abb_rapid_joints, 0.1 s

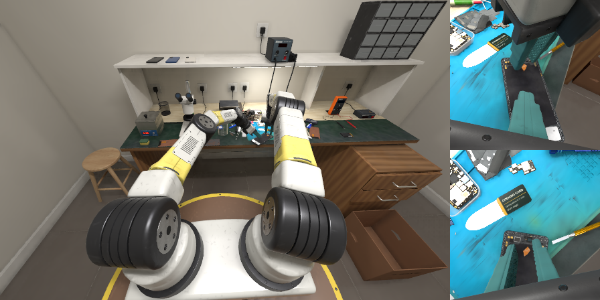R joints 13 76 -2 34 -13 56 23, 842 -350 37, 18 -11 -98, -52 -85 0, 25. L joints -7 92 47 33 -18 42 -64, 808 -276 34, 18 -68 -71, -97 -26 0, 0. Camera -49 -5 660, 75 -3 -66, -4 -100 0
T_ROB_R: MoveAbsJ [13.0,75.7,-1.6,34.3,-13.3,56.5,23.3], vmax, fine, tool0;
T_ROB_R: g_MoveTo 24.6;
T_ROB_L: MoveAbsJ [-7.4,92.2,46.5,32.7,-18.5,41.7,-64.3], vmax, fine, tool0;
T_ROB_L: g_MoveTo 0.0;

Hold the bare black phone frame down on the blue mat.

T_ROB_R: MoveAbsJ [13.0,75.4,-1.6,35.0,-13.3,56.1,23.3], vmax, fine, tool0;
T_ROB_L: MoveAbsJ [-7.7,92.8,46.6,31.7,-18.4,42.0,-64.7], vmax, fine, tool0;
